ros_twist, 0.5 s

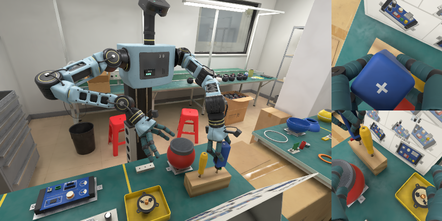R 494 -200 220, 66 38 -64, 50 -87 0, 112, tips 19 -71 128, 19 72 128, -19 72 128, -19 -72 128. L 618 4 171, 26 9 -96, 21 -98 -3, 30, tips 20 21 129, 19 -24 131, -19 -15 129, -19 12 127. Base. Camera 897 -499 614, -72 54 -43, 58 81 4

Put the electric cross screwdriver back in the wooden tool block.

right_twist: {linear: {x: 0.000, y: 0.000, z: 0.000}, angular: {x: 0.00, y: 0.00, z: 0.00}}
right_gripper: {position: 0.112}
right_thumb: {thumb_x: 0.000, thumb_y: 0.000, thumb_z: 0.000}
right_index: {index_x: 0.000, index_y: 0.000, index_z: 0.000}
right_middle: {middle_x: 0.000, middle_y: 0.000, middle_z: 0.000}
right_ring: {ring_x: 0.000, ring_y: 0.000, ring_z: 0.000}
left_twist: {linear: {x: 0.000, y: 0.000, z: -0.002}, angular: {x: 0.01, y: 0.02, z: 0.00}}
left_gripper: {position: 0.030}
left_thumb: {thumb_x: 0.004, thumb_y: 0.049, thumb_z: 0.018}
left_index: {index_x: 0.000, index_y: -0.078, index_z: 0.036}
left_middle: {middle_x: -0.004, middle_y: -0.058, middle_z: 0.030}
left_ring: {ring_x: 0.000, ring_y: 0.049, ring_z: 0.024}
cmd_vel: {linear: {x: 0.000, y: 0.000}, angular: {z: 0.000}}
